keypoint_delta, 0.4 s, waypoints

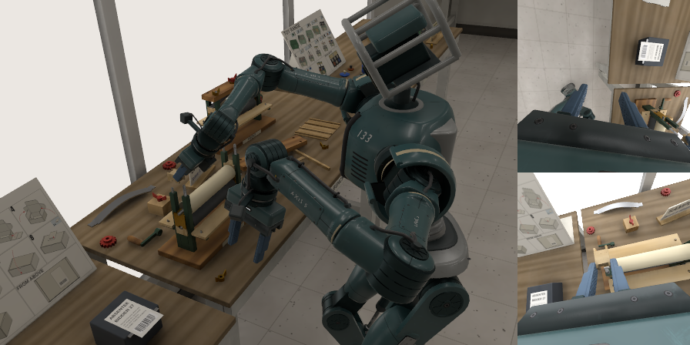R -237 709 1202, -55 77 32, 51 0 86, 25. L -63 679 849, -24 97 0, -74 -19 64, 58. Base. Camera 986, -3 51 86, 100 5 0

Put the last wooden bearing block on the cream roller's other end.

R500540500513500522489499480 L500500500 B500500500
